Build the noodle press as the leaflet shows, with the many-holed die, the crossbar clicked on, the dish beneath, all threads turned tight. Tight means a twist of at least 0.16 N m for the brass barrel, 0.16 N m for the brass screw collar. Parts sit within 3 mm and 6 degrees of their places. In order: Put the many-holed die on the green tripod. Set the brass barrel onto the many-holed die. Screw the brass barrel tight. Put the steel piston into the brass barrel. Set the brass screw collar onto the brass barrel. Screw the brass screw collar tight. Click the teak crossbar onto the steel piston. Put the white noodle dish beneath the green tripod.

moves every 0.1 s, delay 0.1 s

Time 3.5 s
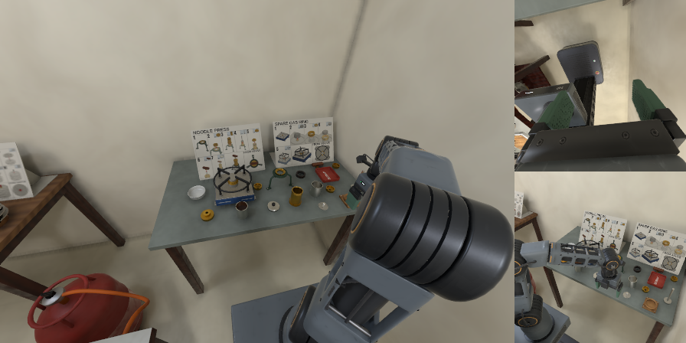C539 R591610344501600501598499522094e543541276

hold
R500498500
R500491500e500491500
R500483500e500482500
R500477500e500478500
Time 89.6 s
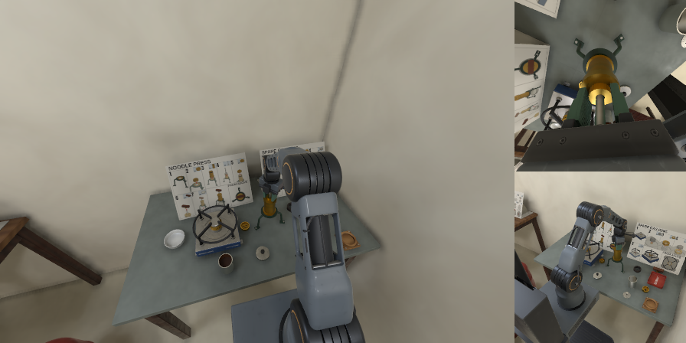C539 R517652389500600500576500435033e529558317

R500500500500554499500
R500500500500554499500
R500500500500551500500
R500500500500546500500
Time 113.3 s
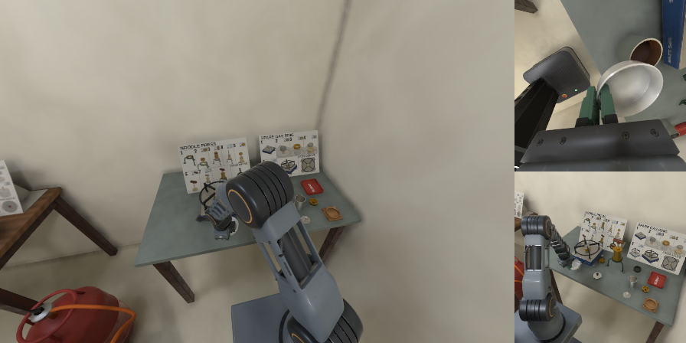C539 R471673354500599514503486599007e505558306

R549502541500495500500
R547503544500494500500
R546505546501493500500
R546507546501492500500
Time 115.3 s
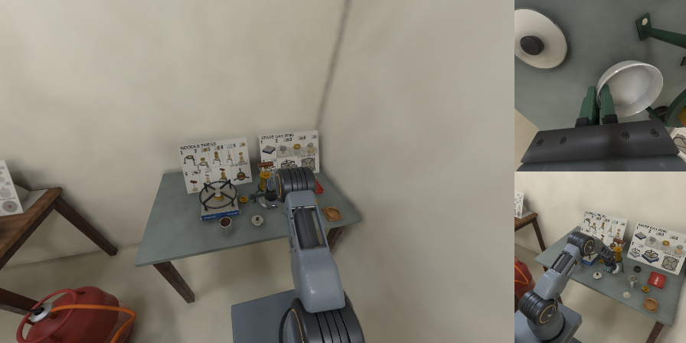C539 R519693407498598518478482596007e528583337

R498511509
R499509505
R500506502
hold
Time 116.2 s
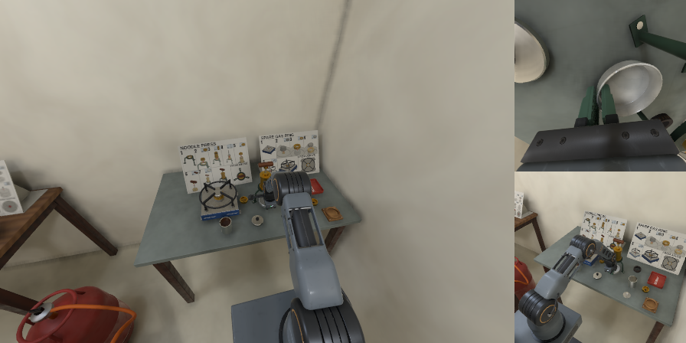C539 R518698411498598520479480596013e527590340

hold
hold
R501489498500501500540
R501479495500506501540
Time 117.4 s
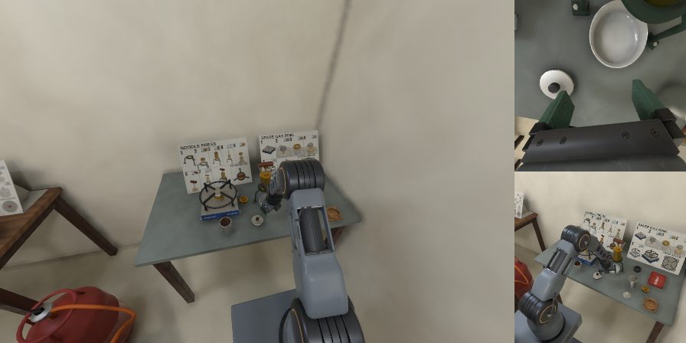C539 R520685399494595529579487559094e529572331

R500490510501531511500
R500492507500520507500
R500495503500510504500
hold
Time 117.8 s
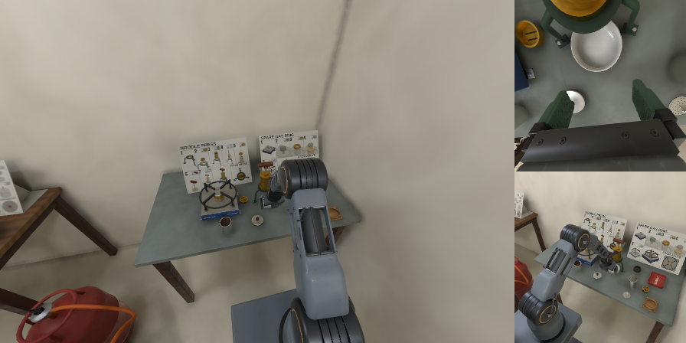C539 R520681402493594533597500522094e530571329

hold
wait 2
R500500500500500500460
R500500500500500500460
R500500500500500500460
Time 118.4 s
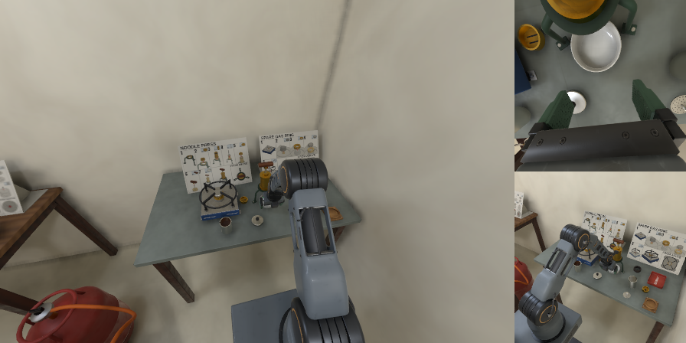C539 R520681402493594533598500521094e530570329

hold
R500500500500500500460
R500500500500500500460
R500500500500500500460
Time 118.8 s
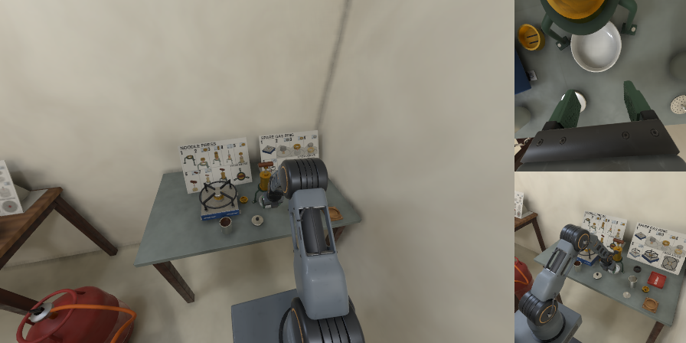C539 R520681402493594533598500521070e530570329

R500500500500500500468
hold
hold
hold
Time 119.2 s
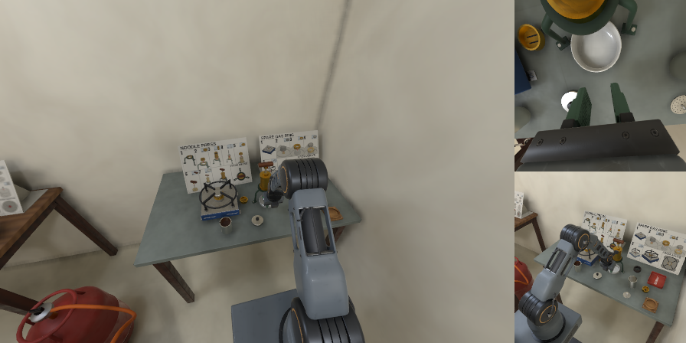C539 R520681402493594533598500521034e530570329

hold
R500506501
R501517502
R501526503
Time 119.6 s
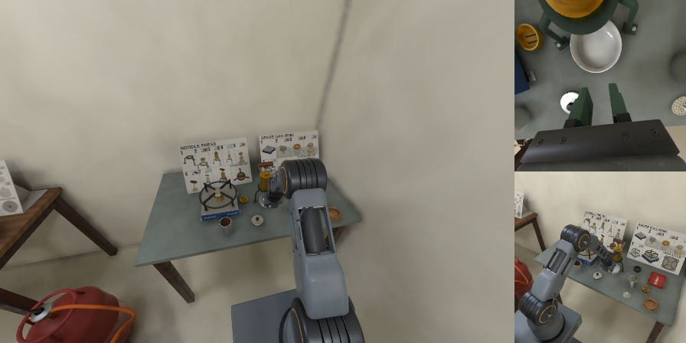C539 R520683402493594533598500521029e530571330

R500529504
R499527505
R499520507
R498513508
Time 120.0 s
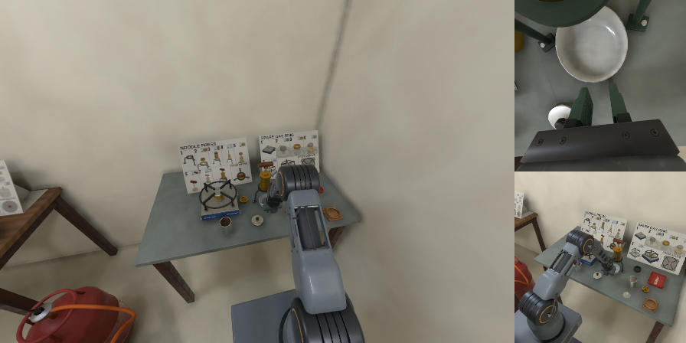C539 R520695404493594533598500521029e529580335

R497505511
R497501514
R497500515
R496500514
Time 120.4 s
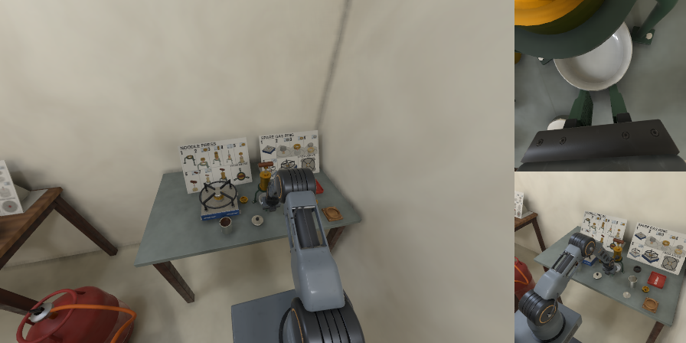C539 R519697410493594533598500521029e529585338

R496500514
R496499514
R497500514
R498500510
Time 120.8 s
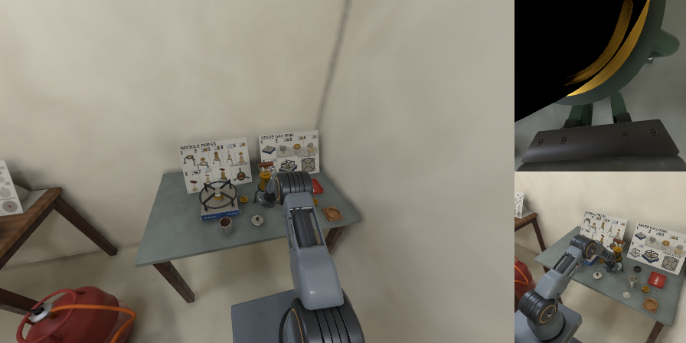C539 R517697416493594533598500521029e528589340

R499500504
hold
hold
hold
R502495490500499500540
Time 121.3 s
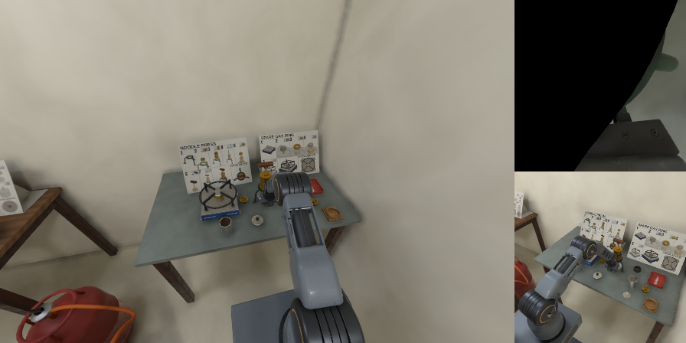C539 R516697418493594533598500521029e528591341

R505488479500499500540
R506475473500500500540
R506464471500500500540
R506459471500500500540
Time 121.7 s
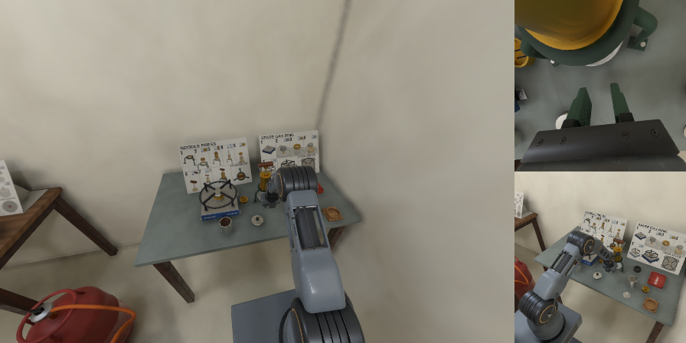C539 R518689409492594534598500522038e529582336

R506461473499500500540
R505470480499500499540
R503481487500500499534
R501491494
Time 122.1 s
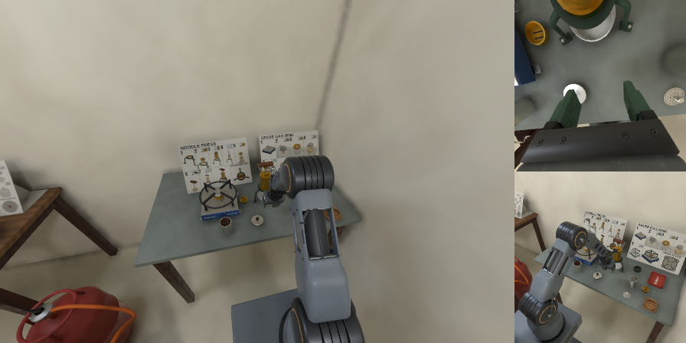C539 R520675399493594534598500522069e530566325

R501497498
R501500500499500500500
hold
hold
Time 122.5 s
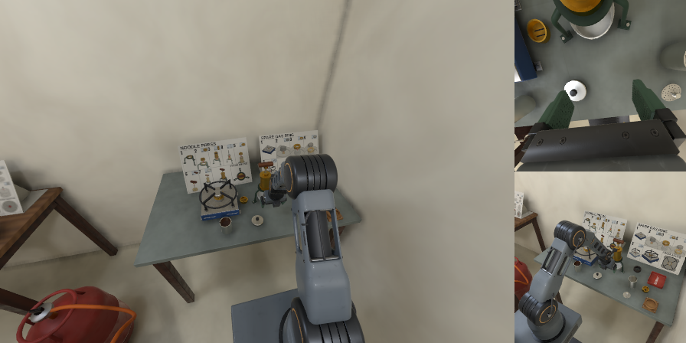C539 R521673397493594534598499522094e531563323

hold
hold
hold
hold
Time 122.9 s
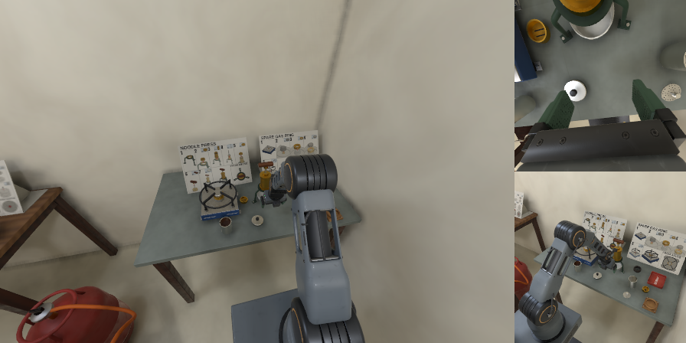C539 R521673397493594533598500522094e531564323

hold
hold
hold
hold
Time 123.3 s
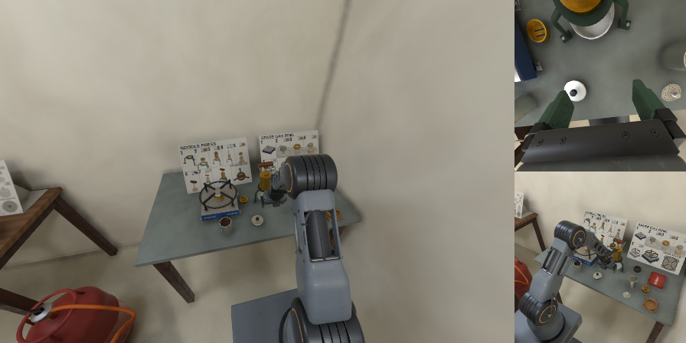C539 R521673397493594533598500522094e531564323

done
